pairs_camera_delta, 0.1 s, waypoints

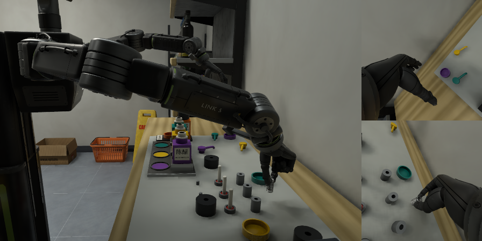R 220 143 621, 1 97 23, 76 -15 63, 5, tips 13 25 104, 13 49 106, 5 37 57, -8 33 51, -18 33 46. L 145 -147 1127, 0 97 24, -98 -5 18, 81, tips 13 10 103, 18 -89 104, 3 -90 105, -11 -90 102, -24 -88 86. Base. Camera 1217, 0 -97 -24

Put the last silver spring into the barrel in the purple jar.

R: position x=-39 y=-35 z=+26 rotation rx=-1.1 ry=-5.0 rz=-2.6 grip=-5 thumb thumb_x=+1 thumb_y=+8 thumb_z=-2 index index_x=+1 index_y=-9 index_z=-3 middle middle_x=+0 middle_y=+0 middle_z=-3 ring ring_x=+0 ring_y=+0 ring_z=-1 little little_x=+0 little_y=+0 little_z=-2 | L: position x=+0 y=+0 z=+1 | base forward=+0 left=+0 turn_left=+0.0
